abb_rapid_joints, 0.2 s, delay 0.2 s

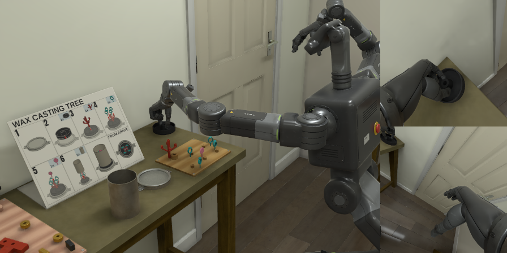R joints 155 79 -90 115 -78 106 -143, 346 -367 280, 0 0 -100, 100 0 0, 96, tips 15 -12 123, 21 106 124, 4 106 125, -13 107 122, -28 104 102. L joints 98 18 -83 45 75 -58 17, 750 149 20, 1 0 -100, -97 22 -1, 15, tips 15 -26 124, 15 -67 126, 6 -44 74, -10 -40 66, -21 -39 60. Torso joints 192. Base. Camera -438 1416 787, 58 -70 -41, -78 -62 -4
T_ROB_R: MoveAbsJ [155.1,79.4,-90.0,115.1,-78.3,105.6,-142.7], vmax, fine, tool0;
T_ROB_R: g_MoveTo 96.0;
T_ROB_R: Set_thumb [14.9,-12.0,123.1];
T_ROB_R: Set_index [21.1,105.6,124.2];
T_ROB_R: Set_middle [3.9,106.3,125.3];
T_ROB_R: Set_ring [-12.6,106.7,121.6];
T_ROB_R: Set_little [-28.2,104.3,102.2];
T_ROB_L: MoveAbsJ [98.0,18.2,-83.1,45.4,74.7,-58.0,16.6], vmax, fine, tool0;
T_ROB_L: g_MoveTo 14.7;
T_ROB_L: Set_thumb [15.3,-25.9,124.5];
T_ROB_L: Set_index [15.4,-67.4,126.1];
T_ROB_L: Set_middle [6.3,-43.6,73.7];
T_ROB_L: Set_ring [-9.7,-40.2,65.7];
T_ROB_L: Set_little [-21.5,-39.1,59.7];
Set_torso [191.6];
Set_base [0.0,0.0,0.0];

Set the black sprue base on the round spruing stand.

T_ROB_L: MoveAbsJ [98.0,18.2,-83.1,45.4,74.7,-58.1,16.6], vmax, fine, tool0;
T_ROB_L: g_MoveTo 0.0;
T_ROB_L: Set_thumb [16.3,-43.7,119.4];
T_ROB_L: Set_index [17.5,-48.3,119.9];
T_ROB_L: Set_middle [6.3,-43.6,70.7];
T_ROB_L: Set_ring [-9.7,-40.2,62.7];
T_ROB_L: Set_little [-20.4,-40.1,55.5];
